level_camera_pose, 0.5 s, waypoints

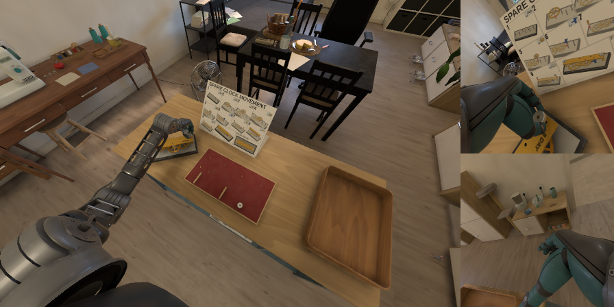R 503 493 -317, 26 57 78, 83 29 -49, 96, tips 15 -12 123, 21 106 124, 4 106 125, -13 107 122. L -228 677 536, 0 100 0, -24 0 -97, 18, tips 14 -30 124, 24 -63 125, 6 -63 125, -10 -43 55. Base. Head 36 59. Camera 786, 0 85 52, 100 0 0
R626623171526557578583529451096t500500500i500500500m500500500r500500500 L443669384500600500476500403018t500500500i500500500m500500500r500500500 B500500500 E500500

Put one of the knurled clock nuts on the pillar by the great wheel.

L443671384501600499476500403004t502486496i498507498m501507497
